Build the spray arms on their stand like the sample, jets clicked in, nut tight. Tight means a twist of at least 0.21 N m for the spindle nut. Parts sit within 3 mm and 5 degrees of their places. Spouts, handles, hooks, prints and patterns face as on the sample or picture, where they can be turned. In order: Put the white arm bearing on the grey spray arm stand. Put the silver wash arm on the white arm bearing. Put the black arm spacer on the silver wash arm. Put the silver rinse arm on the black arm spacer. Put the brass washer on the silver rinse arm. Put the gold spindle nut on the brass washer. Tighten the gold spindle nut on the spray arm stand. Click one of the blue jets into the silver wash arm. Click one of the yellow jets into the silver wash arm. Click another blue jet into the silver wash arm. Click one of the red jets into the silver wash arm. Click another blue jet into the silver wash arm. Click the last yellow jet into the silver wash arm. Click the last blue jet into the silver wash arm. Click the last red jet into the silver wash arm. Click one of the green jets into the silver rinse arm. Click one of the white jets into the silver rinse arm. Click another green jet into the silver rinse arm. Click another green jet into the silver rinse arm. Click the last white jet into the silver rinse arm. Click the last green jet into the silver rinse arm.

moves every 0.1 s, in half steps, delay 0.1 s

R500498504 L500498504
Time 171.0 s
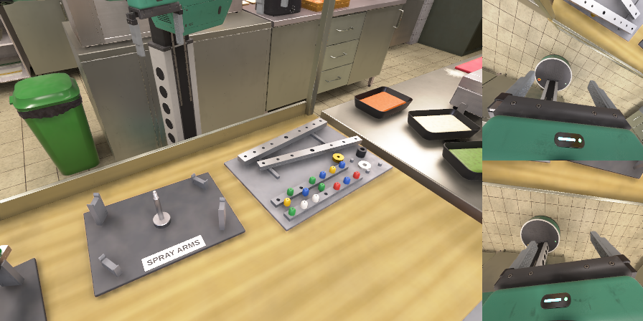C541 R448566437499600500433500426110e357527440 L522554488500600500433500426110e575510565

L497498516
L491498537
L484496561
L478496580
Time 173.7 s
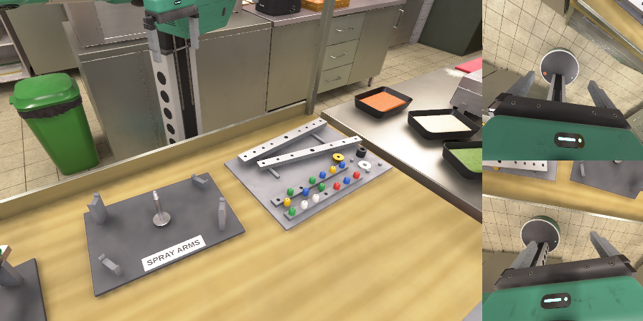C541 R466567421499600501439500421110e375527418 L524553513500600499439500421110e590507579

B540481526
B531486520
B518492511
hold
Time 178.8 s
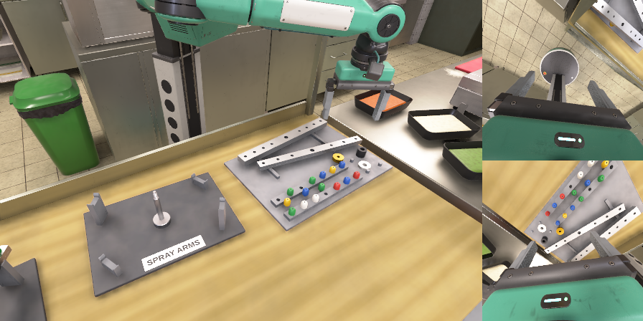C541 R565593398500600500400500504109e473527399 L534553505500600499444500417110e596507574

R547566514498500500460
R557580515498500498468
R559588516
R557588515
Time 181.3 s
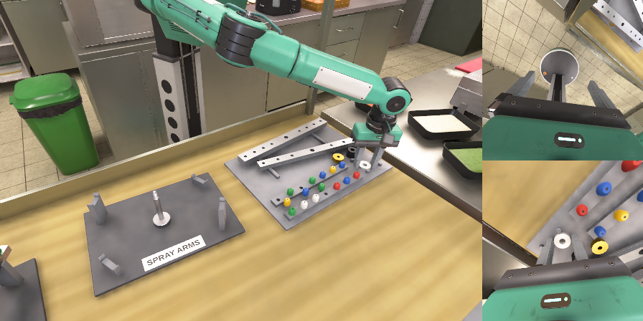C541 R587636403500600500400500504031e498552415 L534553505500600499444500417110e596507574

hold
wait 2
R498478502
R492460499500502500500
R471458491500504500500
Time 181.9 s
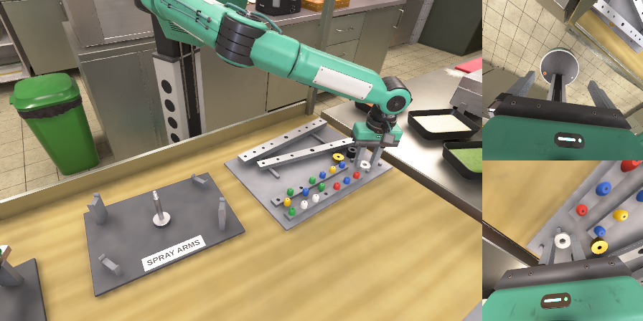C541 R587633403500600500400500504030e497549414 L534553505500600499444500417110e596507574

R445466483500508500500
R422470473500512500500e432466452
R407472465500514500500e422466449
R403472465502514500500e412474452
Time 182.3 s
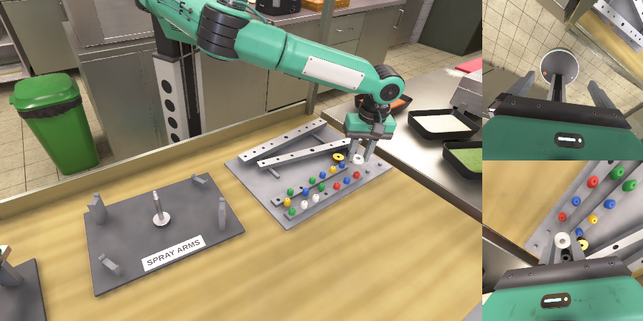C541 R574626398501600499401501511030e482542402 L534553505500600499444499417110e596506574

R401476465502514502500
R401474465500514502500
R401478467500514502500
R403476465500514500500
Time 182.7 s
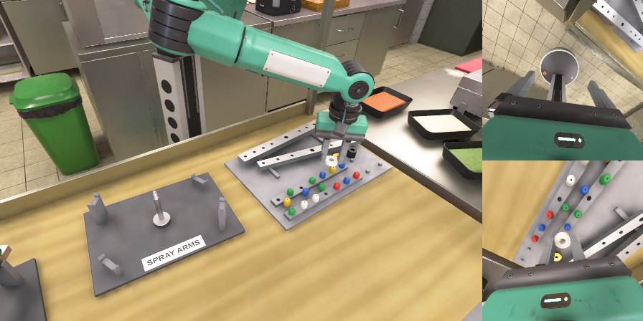C541 R552621390500600499402500522030e460537394 L534553505500600499444500417110e596506574

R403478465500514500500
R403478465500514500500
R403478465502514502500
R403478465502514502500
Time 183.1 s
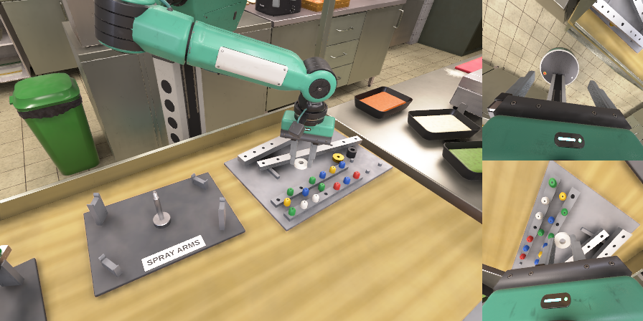C541 R531616381501600500405501532030e438535390 L534553505500600499444500417110e596506574

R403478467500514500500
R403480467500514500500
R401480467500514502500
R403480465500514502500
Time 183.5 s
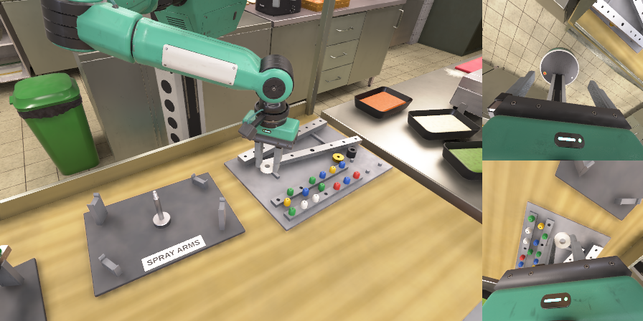C541 R506612372500600500410500544030e417535391 L534553505500600499444500417110e596506574

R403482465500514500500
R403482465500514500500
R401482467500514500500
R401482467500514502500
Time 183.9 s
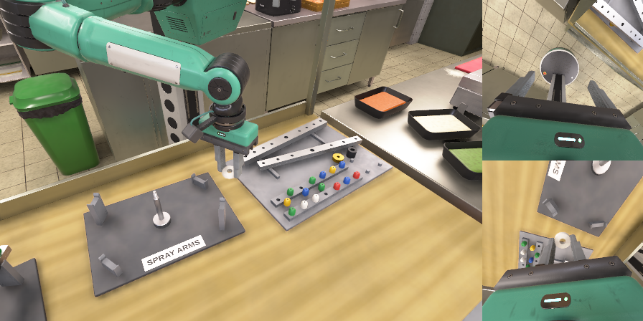C541 R484608364501600500415500553030e398537396 L534553505500600499444500417110e596506574

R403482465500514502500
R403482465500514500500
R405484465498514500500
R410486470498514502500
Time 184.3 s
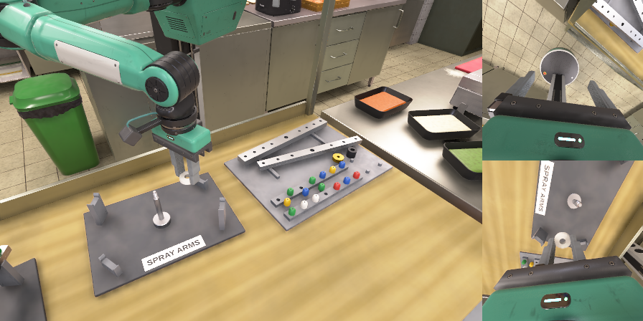C541 R465605357501600500421500561030e383539404 L534553505500600499444500417110e596507574

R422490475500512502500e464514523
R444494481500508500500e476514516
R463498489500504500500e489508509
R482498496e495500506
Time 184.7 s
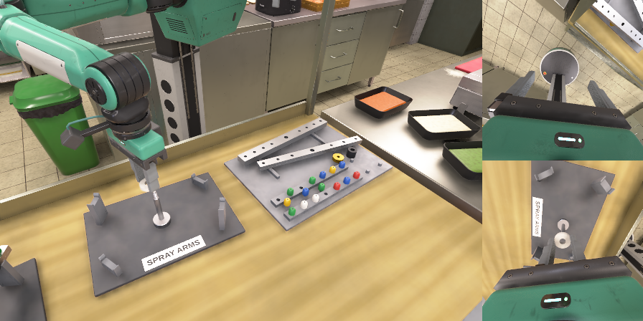C541 R450604351500600500426500567030e376541408 L534553505500600499444500417110e596507574

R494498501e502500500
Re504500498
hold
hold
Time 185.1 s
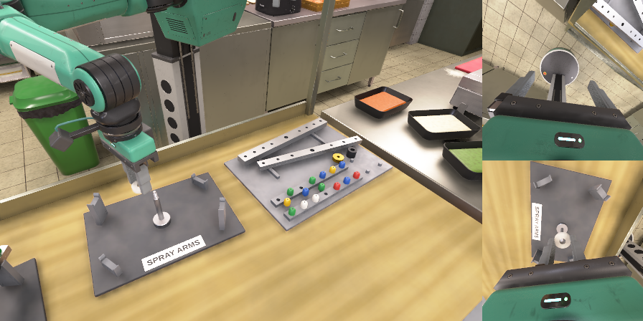C541 R449604351500600500426500567030e376541408 L534553505500600499444500417110e596507574

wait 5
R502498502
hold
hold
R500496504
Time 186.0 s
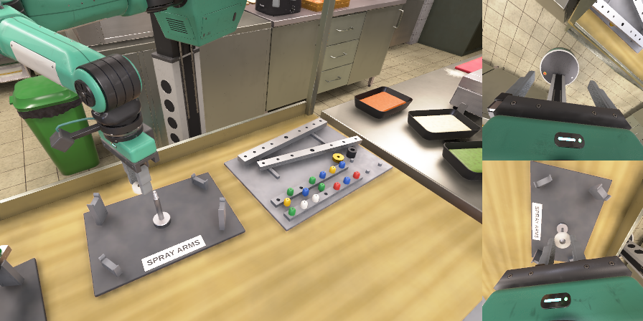C541 R449604351500600500426500567030e376541408 L534553505500600499444500417110e596507574

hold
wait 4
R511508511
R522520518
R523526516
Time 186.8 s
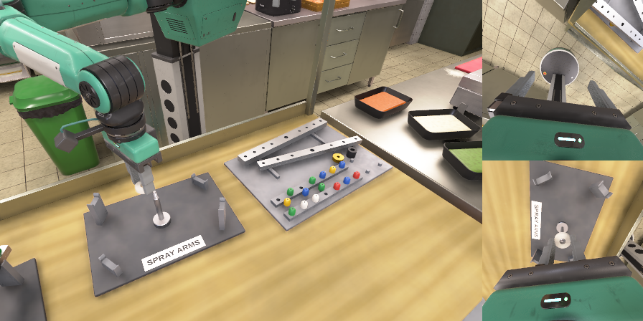C541 R452607353500600500426500567030e377541407 L534553505500600499444500417110e596507574

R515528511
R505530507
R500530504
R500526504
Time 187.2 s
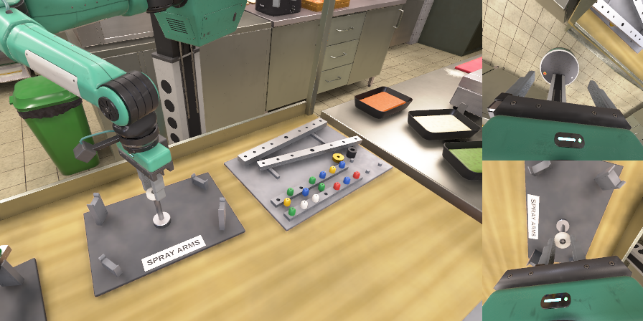C541 R454614354500600500426500567030e379541406 L534553505500600499444500417110e596507574

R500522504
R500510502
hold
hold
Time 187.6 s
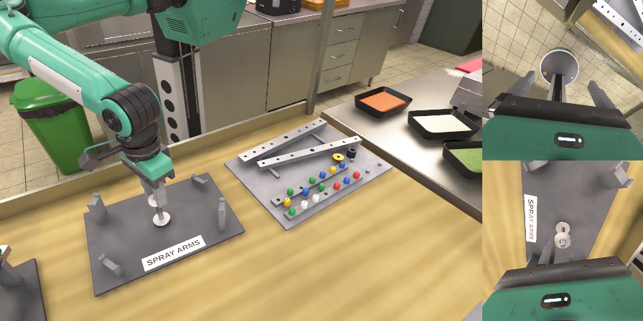C541 R454617354500600500426500567030e379541406 L534553505500600499444500417110e596507574

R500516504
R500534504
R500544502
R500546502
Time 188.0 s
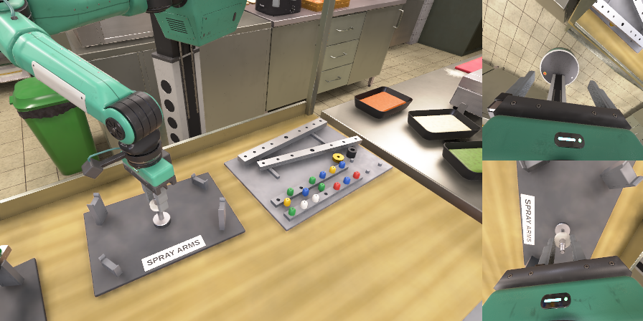C541 R454624354500600500426500567030e381541405 L534553505500600499444500417110e596507574

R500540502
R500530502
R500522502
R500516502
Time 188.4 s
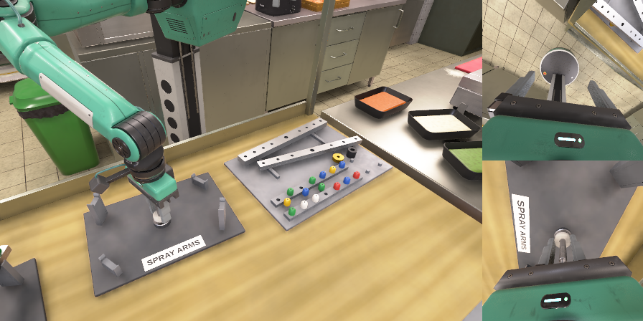C541 R454631354500600500426500567030e383542404 L534553505500600499444500417110e596507574

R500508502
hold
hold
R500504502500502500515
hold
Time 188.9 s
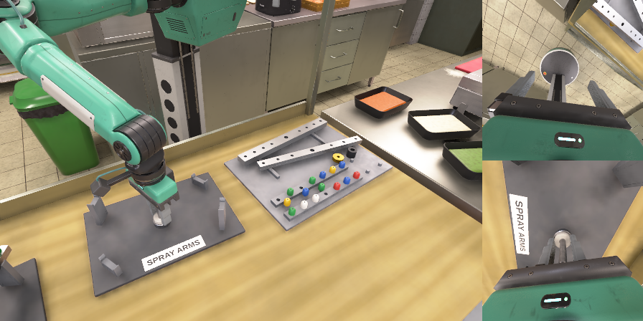C541 R454632354500600500426500567030e383542403 L534553505500600499444500417110e596507574

hold
hold
R498500504
R498478504
R500452504
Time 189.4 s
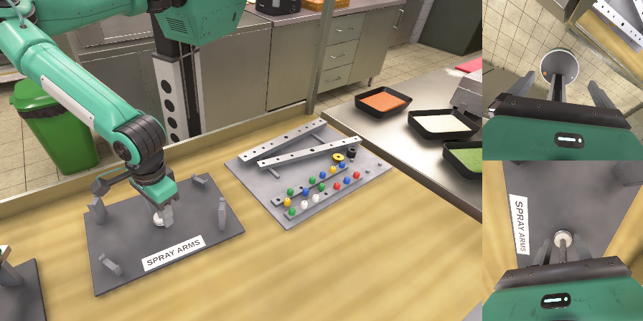C541 R454631354500600500426500568045e383542404 L534553505500600500444500417110e596507574

R500422504
R498408504
R500416504
R501436506
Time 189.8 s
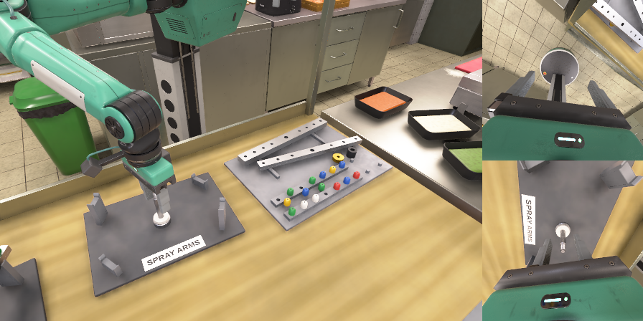C541 R454615354500600500426500568045e379541406 L534553505500600499444500417110e596507574

R515462515
R531484531500502500500
R551496551500504500500
R566504566500504500500
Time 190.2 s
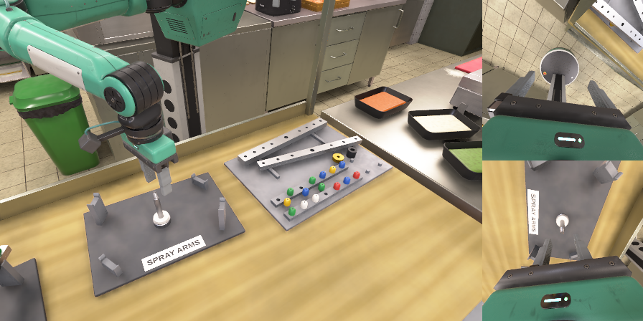C541 R459609358500600500427500569045e380541405 L534553505500600500444500417110e596507574

R574508573500504500500
R576510573500506500500
R576512573500506500500
R575512575500506500500e559494471 Le500502498
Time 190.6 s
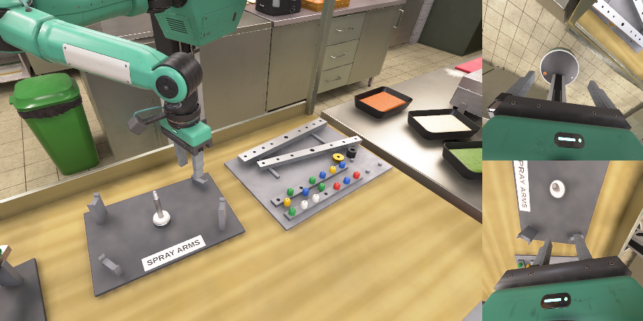C541 R475611374500600500430500571045e389540400 L534553505500600499444500417110e596507574

R575512575e565492472
R576512573500504498500e569494472
R575514575500506498500
R576514573500506500500
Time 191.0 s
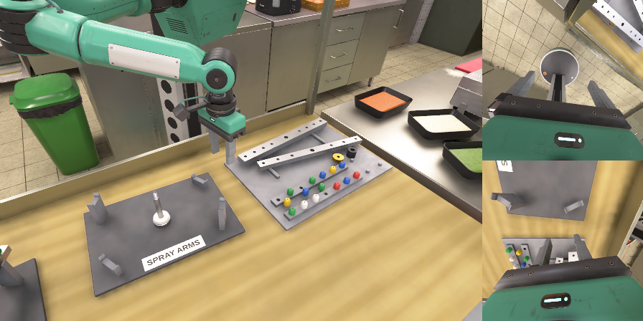C541 R492614389500600499433500574045e404539395 L534553505500600499444500417110e596507574

R576516573502506500500
R576514573502506498500
R574516573500506500500e594502485
R574516573500504500500e599502491
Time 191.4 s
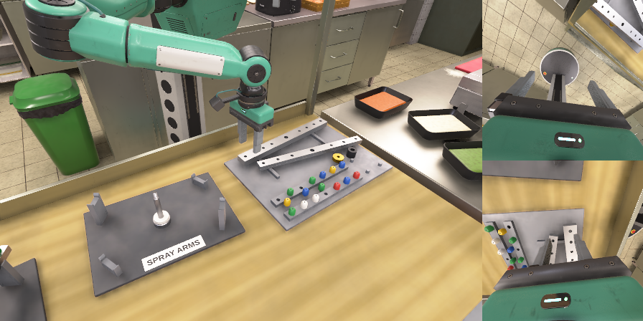C541 R509618405500600500436500577045e423540391 L534553505500600499444500417110e596507574

R576516573500504498500e597506495
R572518573500506498500
R566516566500506500500
R557514558
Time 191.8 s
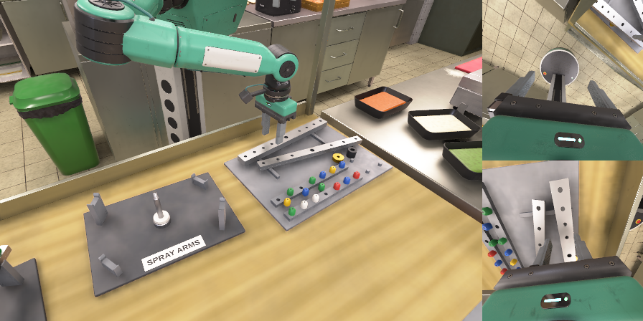C541 R525623421500600500439500580045e444542391 L534553505500600499444500417110e596507574

R542516542500502500500
R527512529500502498500
R513506513
R502500504
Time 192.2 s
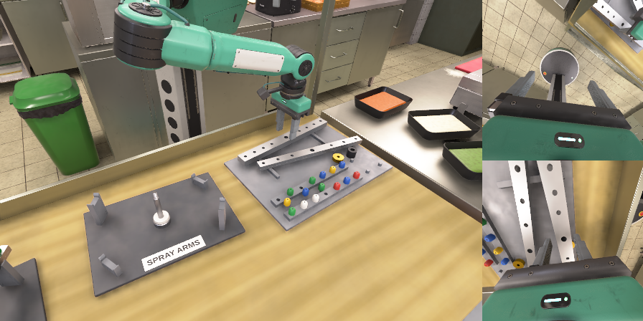C541 R534626428500600500441500581045e453544392 L534553505500600499444500417110e596507574

hold
hold
hold
hold
hold
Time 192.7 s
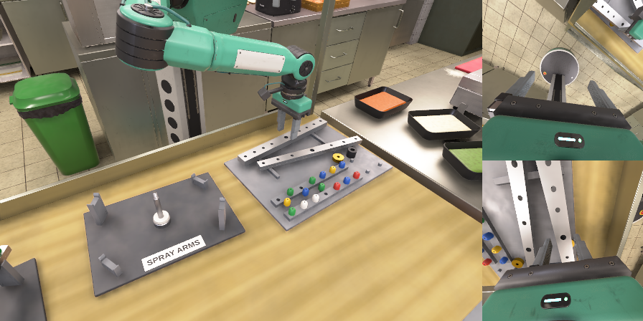C541 R534626428500600500441500581045e453544392 L534553505500600499444500417110e596507574

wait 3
R498514504
R497528506
R497530506
R500524504
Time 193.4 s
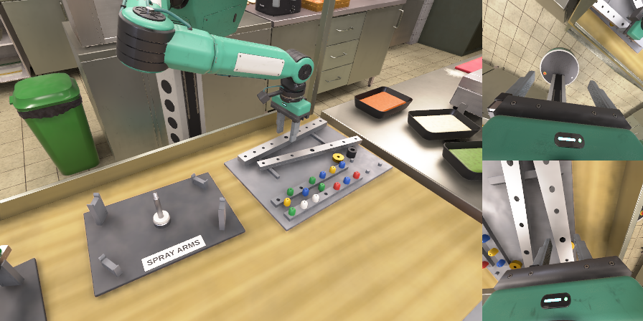C541 R534630429500600500441500581045e453547392 L534553505500600499444500417110e596507574

R500514502
hold
R498498502
R498498502498500500460
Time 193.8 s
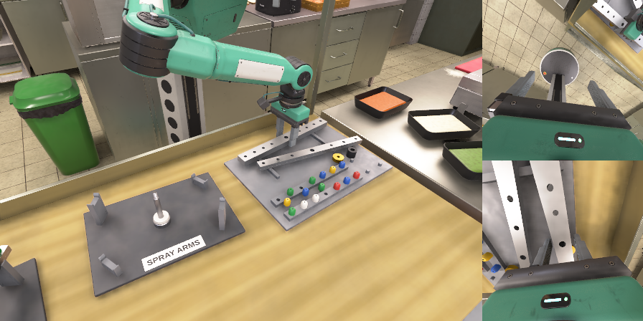C541 R534633429500600500441500581045e454548392 L534553505500600499444500417110e596507574

R500498502498500500460
R500498502500500500460
R500498502500500500490
R500498502500500500490
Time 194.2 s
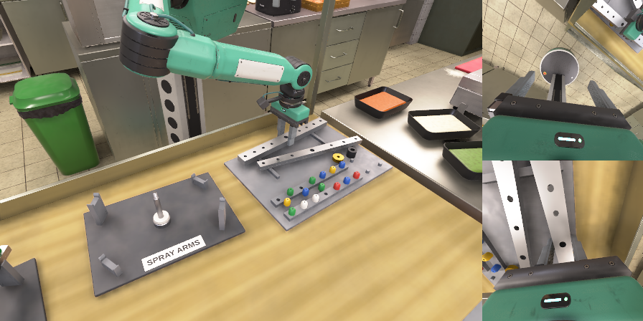C541 R534633429500600500441500581034e454548392 L534553505500600499444500417110e596507574

R500498502500500500490
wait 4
R496478500
R490456495500498500500e488478497
R472446477500494500500e465470493
R450446459500492500500e439472490
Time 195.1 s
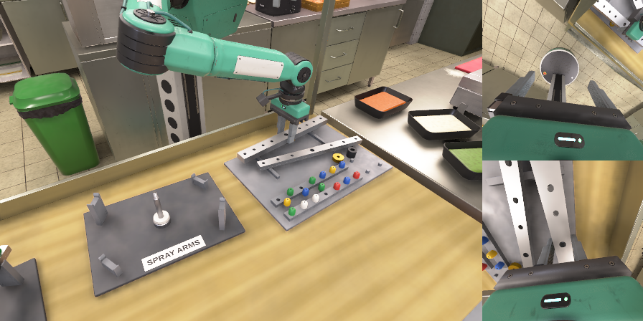C541 R532627427500600500440500580034e449544391 L534553505500600499444500417110e596507574

R435452446500492500500e419476490
R429458439500492500500
R430464435500492500500
R430466435500492502500
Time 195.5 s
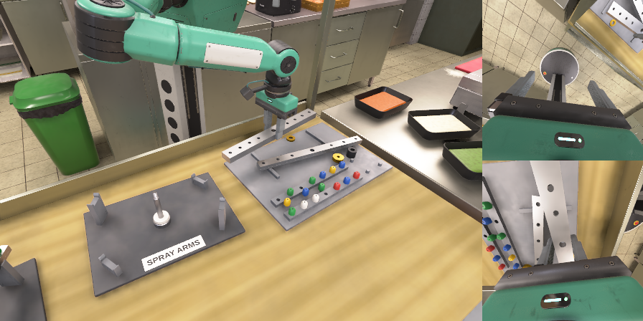C541 R518618415500600500435500576034e429539390 L534553505500600499444500417110e596507574

R428468435500490502500
R428472435498490500500
R428474435498492500500
R426474435498492500500
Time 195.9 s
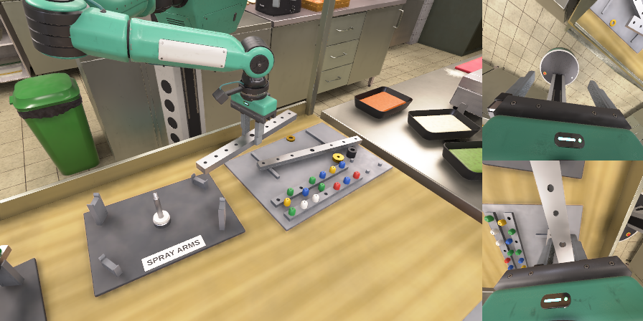C541 R502612399500600500429500571034e409539393 L534553505500600499444500417110e596507574

R428476435500492500500
R428478435500492502500
R426480435498492502500
R426480435498490500500
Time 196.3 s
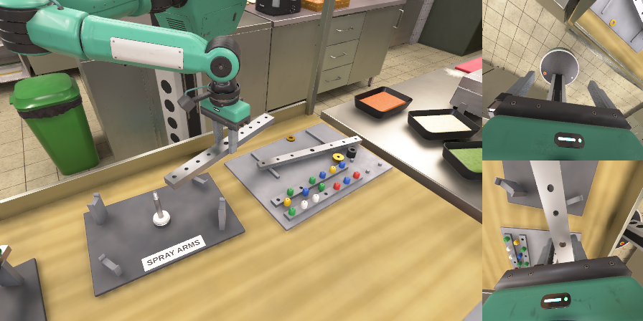C541 R486608384500600500424500566034e393539399 L534553505500600499444500417110e596507574

R426480433500490500500
R426482433500492502500
R426486433498492502500
R428490435498492500500
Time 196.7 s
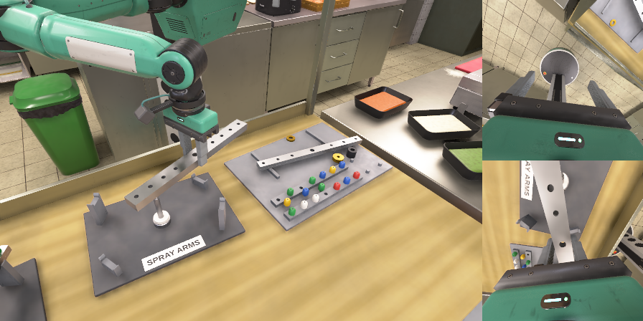C541 R469604369500600500420500560034e382540404 L534553505500600499444500417110e596507574

R433492442500492500500
R442496450500494500500
R459502466498496500500
R476506480498496500500
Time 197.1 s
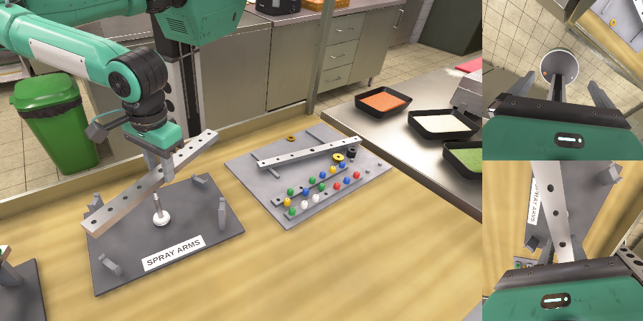C541 R455604356500600500417500555034e377540407 L534553505500600499444500417110e596507574

R489504493
hold
R500496502
hold
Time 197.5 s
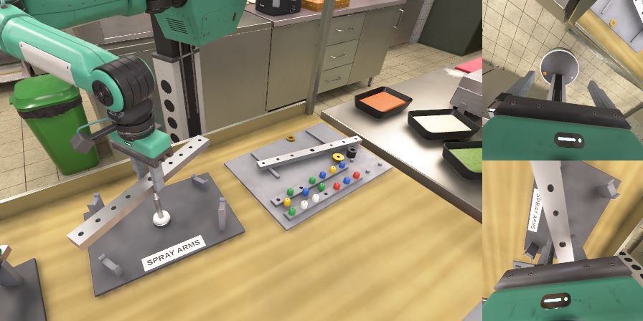C541 R453606354500600500416500554034e377540407 L534553505500600499444500417110e596507574

hold
hold
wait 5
R500512502
R502528502
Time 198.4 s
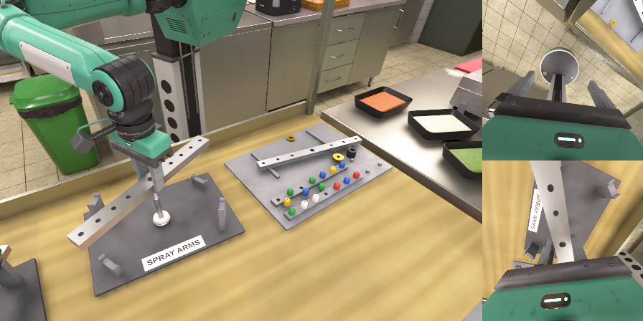C541 R453606354500600500416500554034e377540407 L534553505500600499444500417110e596507574

R502532502
R500530502
R498526502
R498522502
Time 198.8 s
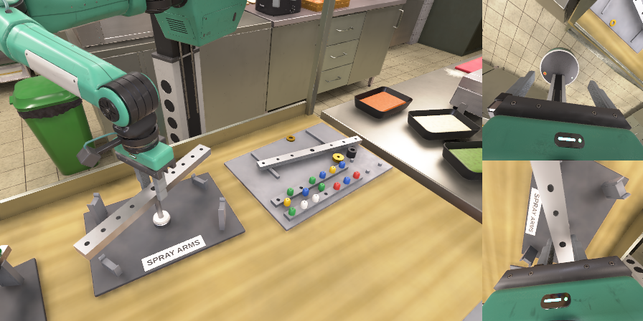C541 R454615354500600500416500554034e379541406 L534553505500600499444500417110e596507574

R500512504
hold
hold
hold
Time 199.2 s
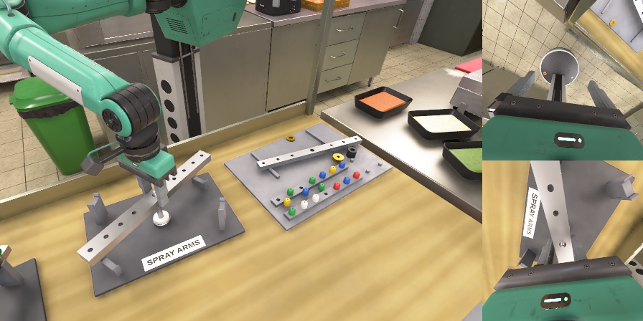C541 R454617354500600500416500554034e379541406 L534553505500600499444500417110e596507574

hold
R500518504
R500542504
R500548502
R500542502
